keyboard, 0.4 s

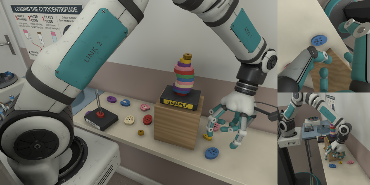R 278 416 408, -26 93 -25, -87 -12 47, 51, tips 0 15 127, 56 -18 147, 34 48 146, -16 22 108, -26 -9 109. Camera 523, -2 51 86, 100 3 0

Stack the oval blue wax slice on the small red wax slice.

> d4 f50 w25 e3 x1
